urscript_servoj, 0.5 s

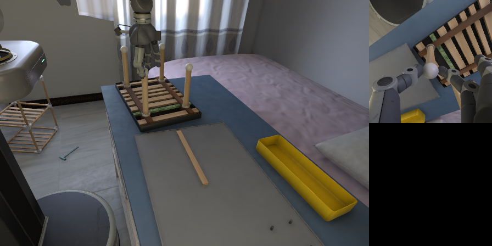R joints 13 27 39 120 -39 49 -35, 488 162 1023, 0 0 -100, 42 91 0, 27, tips 0 -26 176, 30 96 176, 0 24 178, -30 96 176. Torso joints 853. Base. Camera 406 -676 1366, 25 78 -57, 96 -25 7
servoj([0.2276, 0.4725, 0.6889, 2.0869, -0.6787, 0.8520, -0.6074])
rq_move(210)
set_thumb([0.000, -0.026, 0.176])
set_index([0.030, 0.096, 0.176])
set_middle([0.000, 0.024, 0.178])
set_ring([-0.030, 0.096, 0.176])
set_torso([0.853])
set_base([0.000, 0.000, 0.0000])

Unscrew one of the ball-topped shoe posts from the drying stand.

servoj([0.3970, 0.5524, 0.9012, 2.0872, -0.8573, 0.9230, -1.6005])
rq_move(235)
set_thumb([0.000, -0.014, 0.172])
set_middle([0.000, 0.005, 0.171])
set_base([0.000, 0.000, 0.0001])
